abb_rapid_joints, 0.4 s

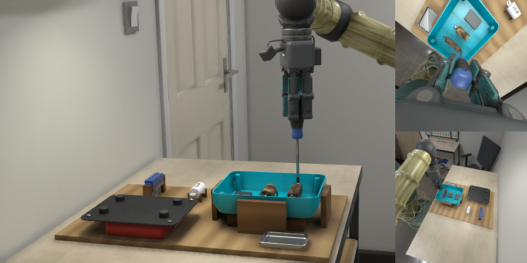R joints 114 33 95 119 -64 -96 -114, 537 -3 1095, 0 0 -100, 37 -93 0, 31. Torso joints 527. Base. Camera 395 1362 1339, 25 -95 -20, -97 -25 -4
MoveAbsJ [113.8,33.2,95.0,118.7,-63.7,-95.9,-113.9], vmax, fine, tool0;
g_MoveTo 30.9;
Set_torso [527.2];
Set_base [0.0,0.0,0.0];

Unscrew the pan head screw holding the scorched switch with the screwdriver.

MoveAbsJ [111.4,33.3,97.4,118.8,-64.7,-97.2,-130.6], vmax, fine, tool0;
g_MoveTo 0.0;
Set_base [0.0,0.1,0.0];
